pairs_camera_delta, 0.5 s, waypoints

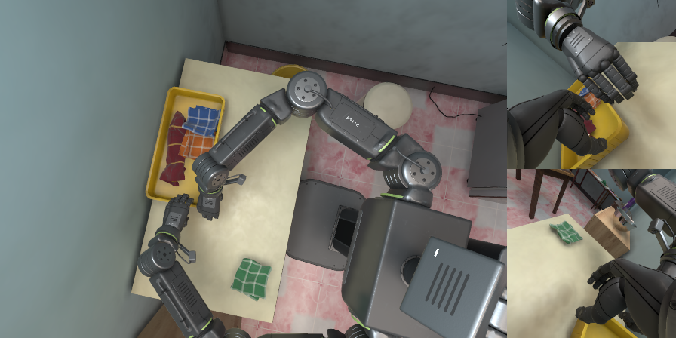R -110 104 858, 1 2 100, -21 98 -2, 41, tips 13 13 105, 18 66 105, 3 66 105, -10 67 103, -23 68 92. L -200 126 855, 2 -1 100, -20 98 1, 41, tips 13 -13 104, 18 -66 105, 3 -67 105, -10 -67 102, -23 -68 92. Base. Camera 995, 0 -8 -100

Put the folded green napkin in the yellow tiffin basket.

R: position x=+44 y=+96 z=+10 rotation rx=-3.0 ry=-0.7 rz=+2.9 grip=+1 thumb thumb_x=+0 thumb_y=-1 thumb_z=+0 index index_x=+0 index_y=+1 index_z=+0 middle middle_x=+0 middle_y=+0 middle_z=+0 ring ring_x=+0 ring_y=+0 ring_z=+0 little little_x=+0 little_y=+0 little_z=+0 | L: position x=+71 y=+173 z=-3 rotation rx=-3.7 ry=-0.5 rz=+1.5 grip=+1 thumb thumb_x=+0 thumb_y=+1 thumb_z=+0 index index_x=+0 index_y=+0 index_z=+0 middle middle_x=+0 middle_y=+0 middle_z=+0 ring ring_x=+0 ring_y=+0 ring_z=+0 little little_x=+0 little_y=+0 little_z=+0 | base forward=+0 left=+0 turn_left=+0.0
